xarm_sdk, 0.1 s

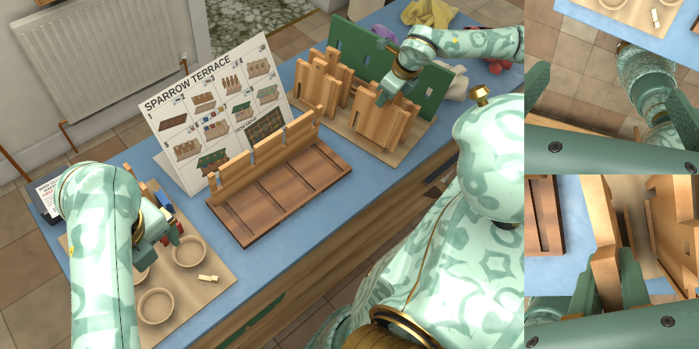R 388 -384 203, 21 0 -98, 2 -100 0, 16. L 402 359 402, 0 0 -100, 0 -100 0, 110. Base. Camera 111 406 1005, 37 -41 -83, -74 -67 0
right.set_servo_cartesian([388.2, -383.8, 202.7, 179.9, -11.9, 1.1])
right.set_gripper_position(122)
left.set_servo_cartesian([402.1, 358.8, 402.1, -180.0, 0.0, 0.1])
left.set_gripper_position(850)
base.move(0.0, 0.0, 0.0)

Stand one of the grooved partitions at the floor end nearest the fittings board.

right.set_servo_cartesian([389.1, -347.5, 237.4, 179.9, -11.8, 0.2])
right.set_gripper_position(3)
left.set_servo_cartesian([402.2, 359.4, 401.8, -180.0, 0.0, 0.1])
base.move(-0.1, -0.1, 0.0)
